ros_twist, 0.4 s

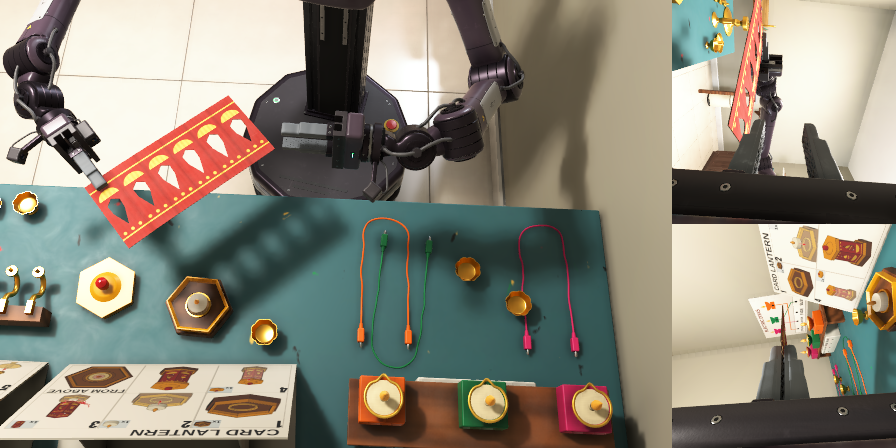R 625 -246 1026, 61 79 0, -5 4 -100, 1. L 489 52 1085, 16 -99 1, -1 1 100, 36. Camera 1007 241 2035, -37 -7 -92, -24 97 2

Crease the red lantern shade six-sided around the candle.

right_twist: {linear: {x: 0.007, y: 0.001, z: 0.009}, angular: {x: 0.01, y: 0.01, z: 0.04}}
right_gripper: {position: 0.000}
left_twist: {linear: {x: 0.000, y: -0.001, z: 0.000}, angular: {x: 0.00, y: 0.00, z: 0.00}}
left_gripper: {position: 0.036}
